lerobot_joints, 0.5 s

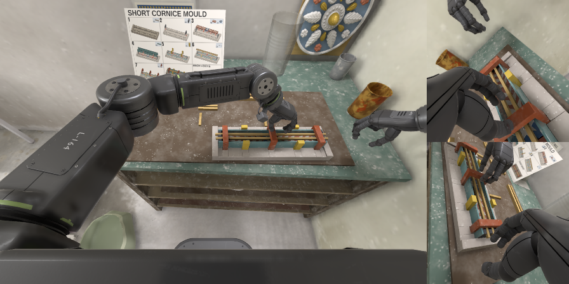R joints 112 99 -115 106 110 -58 -44, 409 -429 882, 0 0 -100, 71 70 0, 29, tips 12 18 105, 20 60 105, 5 60 105, -8 34 55, -18 34 49. L joints 81 -4 -92 68 96 -49 -23, 475 -212 845, 1 -2 -100, 0 100 -2, 28, tips 12 -19 104, 20 -60 105, 6 -60 105, -9 -34 54, -19 -33 48. Torso joints 636. Base. Head 0 56. Camera 124 -3 1294, 56 0 -83, 0 -100 0
{"right_j1.pos": 111.6, "right_j2.pos": 98.7, "right_j3.pos": -115.2, "right_j4.pos": 106.3, "right_j5.pos": 110.4, "right_j6.pos": -58.4, "right_j7.pos": -43.9, "right_grip.pos": 36, "right_thumb_x.pos": 12.3, "right_thumb_y.pos": 18.3, "right_thumb_z.pos": 104.6, "right_index_x.pos": 20.0, "right_index_y.pos": 59.8, "right_index_z.pos": 105.1, "right_middle_x.pos": 5.2, "right_middle_y.pos": 59.9, "right_middle_z.pos": 104.9, "right_ring_x.pos": -8.4, "right_ring_y.pos": 34.0, "right_ring_z.pos": 55.5, "right_little_x.pos": -18.3, "right_little_y.pos": 33.6, "right_little_z.pos": 49.0, "left_j1.pos": 81.2, "left_j2.pos": -4.1, "left_j3.pos": -92.2, "left_j4.pos": 68.1, "left_j5.pos": 96.3, "left_j6.pos": -48.9, "left_j7.pos": -23.3, "left_grip.pos": 35, "left_thumb_x.pos": 12.0, "left_thumb_y.pos": -18.8, "left_thumb_z.pos": 103.9, "left_index_x.pos": 20.2, "left_index_y.pos": -59.8, "left_index_z.pos": 105.2, "left_middle_x.pos": 5.8, "left_middle_y.pos": -59.8, "left_middle_z.pos": 104.7, "left_ring_x.pos": -8.5, "left_ring_y.pos": -34.0, "left_ring_z.pos": 54.3, "left_little_x.pos": -18.5, "left_little_y.pos": -33.3, "left_little_z.pos": 48.4, "t1.pos": 635.9, "forward.pos": 0.0, "left.pos": 0.0, "turn_left.pos": 0.0, "pan.pos": 0.0, "tilt.pos": 56.1}

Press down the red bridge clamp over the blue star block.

{"right_j1.pos": 111.6, "right_j2.pos": 98.4, "right_j3.pos": -115.3, "right_j4.pos": 105.9, "right_j5.pos": 110.6, "right_j6.pos": -58.5, "right_j7.pos": -44.1, "right_grip.pos": 37, "right_thumb_x.pos": 12.2, "right_thumb_y.pos": 18.3, "right_thumb_z.pos": 104.5, "right_index_x.pos": 20.0, "right_index_y.pos": 59.4, "right_index_z.pos": 105.1, "right_middle_x.pos": 5.2, "right_middle_y.pos": 59.9, "right_middle_z.pos": 104.8, "right_ring_x.pos": -8.5, "right_ring_y.pos": 33.8, "right_ring_z.pos": 55.2, "right_little_x.pos": -18.3, "right_little_y.pos": 33.6, "right_little_z.pos": 48.6, "left_j1.pos": 79.2, "left_j2.pos": -6.2, "left_j3.pos": -93.7, "left_j4.pos": 64.5, "left_j5.pos": 96.6, "left_j6.pos": -47.1, "left_j7.pos": -25.5, "left_grip.pos": 36, "left_thumb_x.pos": 12.1, "left_thumb_y.pos": -18.1, "left_thumb_z.pos": 104.1, "left_index_x.pos": 20.2, "left_index_y.pos": -59.9, "left_index_z.pos": 105.2, "left_middle_x.pos": 5.8, "left_middle_y.pos": -59.9, "left_middle_z.pos": 104.6, "left_ring_x.pos": -8.5, "left_ring_y.pos": -34.0, "left_ring_z.pos": 55.5, "left_little_x.pos": -17.9, "left_little_y.pos": -33.3, "left_little_z.pos": 50.0, "t1.pos": 634.7, "forward.pos": 0.0, "left.pos": 0.0, "turn_left.pos": 0.0, "pan.pos": 0.0, "tilt.pos": 56.0}
